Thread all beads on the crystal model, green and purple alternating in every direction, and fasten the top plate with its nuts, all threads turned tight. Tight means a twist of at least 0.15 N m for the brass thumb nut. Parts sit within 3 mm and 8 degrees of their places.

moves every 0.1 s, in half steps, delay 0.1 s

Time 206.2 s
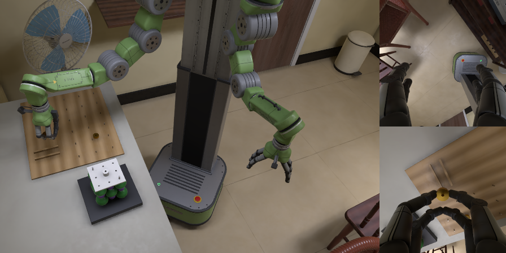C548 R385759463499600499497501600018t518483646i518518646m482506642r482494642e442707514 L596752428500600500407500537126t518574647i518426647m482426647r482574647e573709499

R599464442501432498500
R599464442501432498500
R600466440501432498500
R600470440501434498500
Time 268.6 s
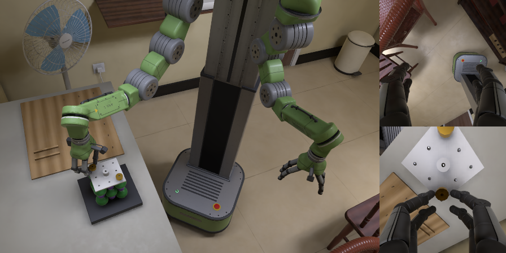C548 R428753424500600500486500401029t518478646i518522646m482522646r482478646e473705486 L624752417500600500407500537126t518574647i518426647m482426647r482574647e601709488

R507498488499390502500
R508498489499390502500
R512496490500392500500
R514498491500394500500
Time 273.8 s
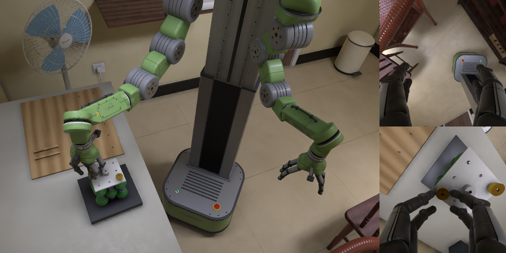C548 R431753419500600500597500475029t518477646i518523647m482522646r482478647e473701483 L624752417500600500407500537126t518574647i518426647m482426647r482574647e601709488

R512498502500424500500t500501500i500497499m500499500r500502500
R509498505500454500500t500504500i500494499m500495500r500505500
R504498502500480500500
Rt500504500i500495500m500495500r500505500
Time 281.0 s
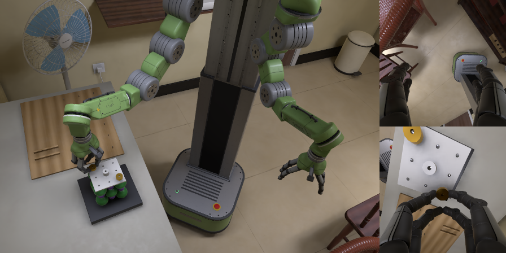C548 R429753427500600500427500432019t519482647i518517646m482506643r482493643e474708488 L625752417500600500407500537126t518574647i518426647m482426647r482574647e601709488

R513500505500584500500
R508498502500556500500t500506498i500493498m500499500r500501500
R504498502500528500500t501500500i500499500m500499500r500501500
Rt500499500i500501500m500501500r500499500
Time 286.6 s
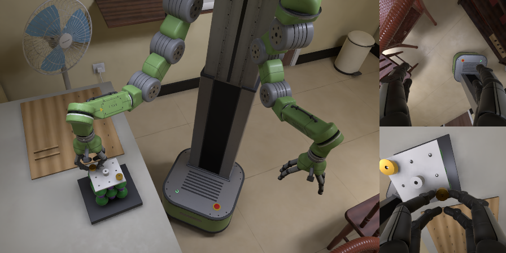C548 R431753428501600500402501480025t518479647i518520647m482509643r482490643e475710489 L624752417500600500407500537126t518574647i518426647m482426647r482574647e601709488

Rt500499500i500502500m500510503r500490503
Rm500509503r500491503
R497498501500478500500m500506502
R494496499500446500500r500497501
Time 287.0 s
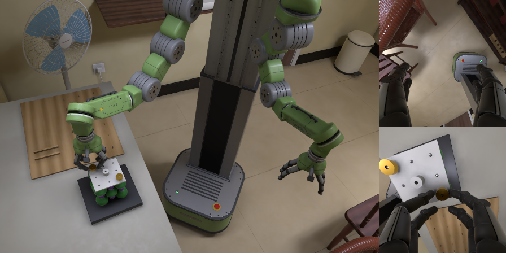C548 R431753428501600500402501478029t518477647i518522647m482520646r482480646e475710489 L625752417500600500407500537126t518574647i518426647m482426647r482574647e601709488

R488496496499416502500m500502500r500498500
R488496493499396502500
R490498490500388500500
R491498486500384500500
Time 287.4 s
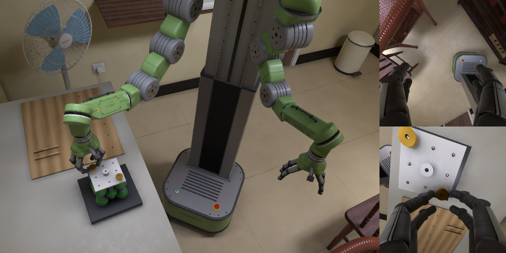C548 R429753426500600500436500423029t518477647i518522647m482522646r482478647e474708488 L624752417500600500407500537126t518574647i518426647m482426647r482574647e601709488

R494498486499384502500
R500498484497384501500
R503498486498384499500
R508496486500384500500
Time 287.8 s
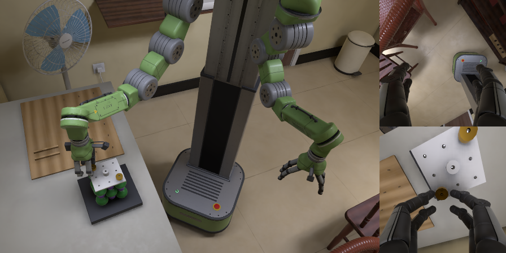C548 R428753423500600499518499402029t518477647i518522647m482522646r482478646e472704485 L624752417500600500407500537126t518574647i518426647m482426647r482574647e601709488

R511498488499384502500
R513498489499384502500
R517498493500384500500
R518498496500384500500
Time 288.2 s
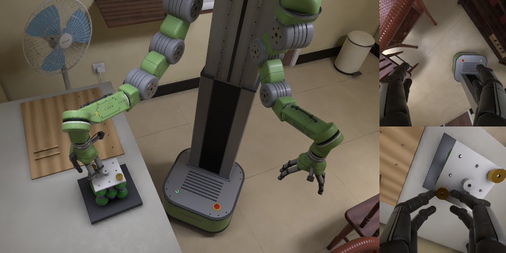C548 R430753420500600500587500451029t518477647i518522647m482522646r482478646e473702483 L624752417500600500407500537126t518574647i518426647m482426647r482574647e601709488

R516500500500398500500
R512500502500420500500t500503499i500499500m500499500r500501500
R507500504498452499500t500507499i500495500m500495500r500505500
R504502505498478499500
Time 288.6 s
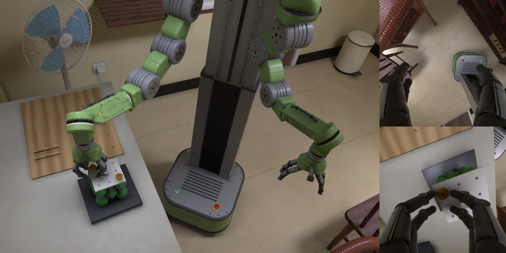C548 R433753419500600500598500517027t518479647i518522647m482522646r482478646e475701483 L625752417500600500407500537126t518574647i518426647m482426647r482574647e601709488

Rt500505500i500495500m500495500r500505500
Rt500499500i500499500m500495500r500505500
R502500501500500500500t500503499i500494498m500497499r500504499
Rt500507497i500489496m500493497r500507497
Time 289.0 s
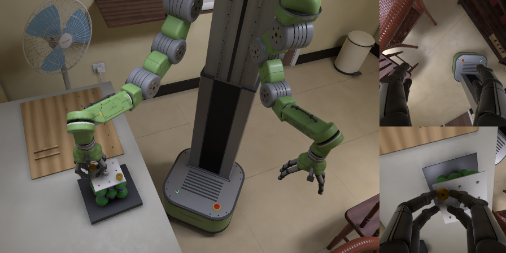C548 R433753419501600499597500523022t518481647i518520647m482516646r482484647e475702484 L624752417500600500407500537126t518574647i518426647m482426647r482574647e601709488

Rt500511496i500486494m500490495r500510495
Ri500487495
R499498502500510500500i500486495m500494498r500506498
R495498502500538500500
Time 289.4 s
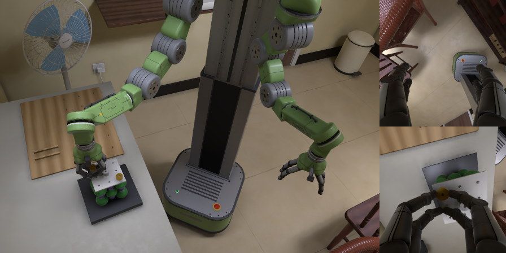C548 R433754419501600500598500522019t518483646i518518646m482507642r482493642e475702484 L624752417500600500407500537126t518574647i518426647m482426647r482574647e601709488

R490498502500568500500m500498500r500502500
R486498504500596500500
R485498508500610500500
R485498510500616500500
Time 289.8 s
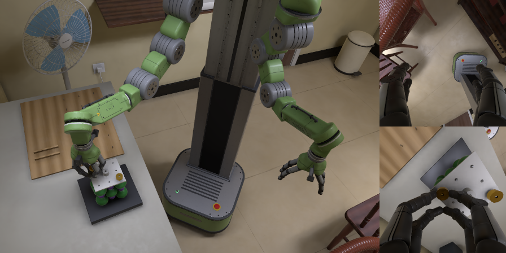C548 R431754419500600500594500466019t518483646i518518646m482507643r482493643e474702483 L624752417500600500407500537126t518574647i518426647m482426647r482574647e601709488

R488498514500618500500
R492498516500616500500
R495498518500618500500
R499498520500616500500
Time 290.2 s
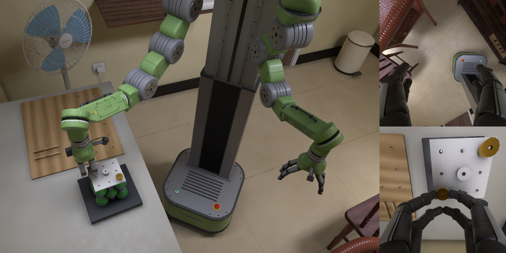C548 R428754422500600500534500406019t518483646i518518646m482507643r482493643e472704484 L624752417500600500407500537126t518574647i518426647m482426647r482574647e601709488

R501498519501616498500
R507498517501618498500
R509498516500618500500
R513498514500616500500
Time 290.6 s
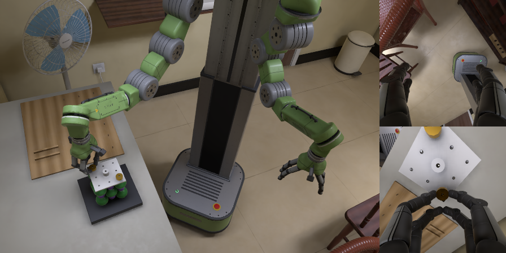C548 R428754426500600500449500414019t518482647i518518646m482507643r482493643e473707487 L624752417500600500407500537126t518574647i518426647m482426647r482574647e601709488

R515498510500610500500
R512498507500590500500
R510498503500564500500t500507497i500492497
R506498501500536500500t500502500i500498500m500499500r500501500
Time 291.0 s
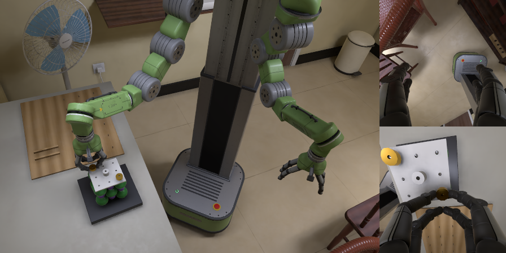C548 R431754428500600499405500470019t518482647i518518646m482507643r482493643e475710489 L625752417500600500407500537126t518574647i518426647m482426647r482574647e601709488

R502498501500514500500t500499500i500501500m500501500r500499500
Rt500499500i500501500m500502500r500498500
Rt500498500i500502500m500503500r500497500
Rt500498500i500503500m500503500r500497500
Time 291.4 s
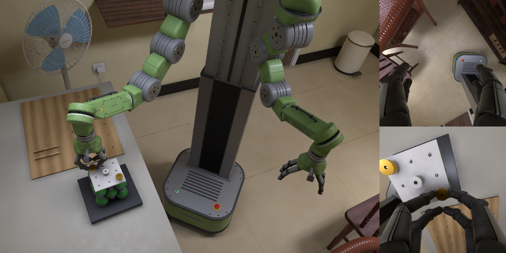C548 R431754428500600499402500481023t518480647i518519646m482508643r482492643e475710489 L625752417500600500407500537126t518574647i518426647m482426647r482574647e601709488

Rt500497499i500504499m500504500r500496500
Ri500501499
Rt500499500i500501500m500507502r500492502
R501498503500490500500m500508503r500491503
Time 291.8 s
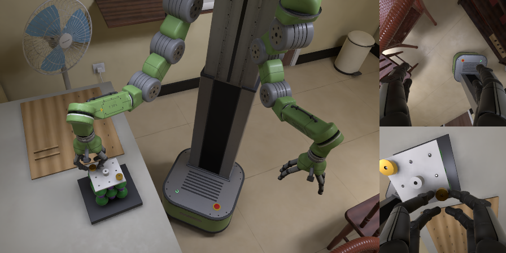C548 R431754428500600499402500481029t518477646i518522646m482512643r482488643e475710489 L625752417500600500407500537126t518574647i518426647m482426647r482574647e601709488

R496496500500462500500m500508503r500492503
R492496498500432500500t501501500m500506502
R489496494500406500500r500497501
R487496491500390500500
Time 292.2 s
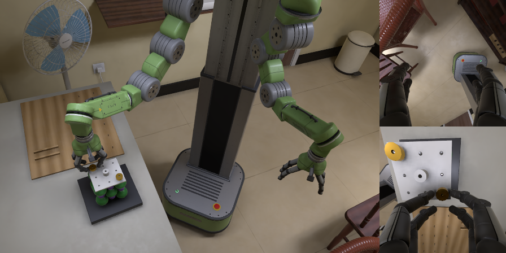C548 R430753427500600500415500447029t518477647i518522646m482521647r482479646e474709488 L625752417500600500407500537126t518574647i518426647m482426647r482574647e601709488

R489498487500384500500
R493498487499384502500
R499498486497384501500
R501498485498382499500
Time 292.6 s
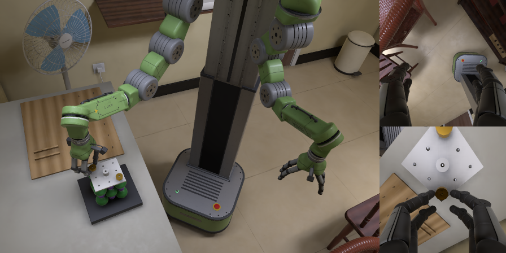C548 R428753424500600500485500401029t519478647i518522646m482522647r482478647e473706486 L624752417500600500407500537126t518574647i518426647m482426647r482574647e601709488

R506498485500382500500
R509498487499384502500
R511498488499384502500
R514498491500384500500
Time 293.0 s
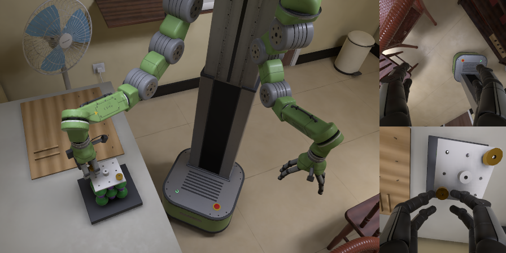C548 R429753421500600500567500425029t519478647i518522646m482522647r482478647e472703484 L624752417500600500407500537126t518574647i518426647m482426647r482574647e601709488

R516498495500382500500
R517498498498390499500
R515500501498410499500
R511500501500436500500t500504500i500497500m500496500r500504500
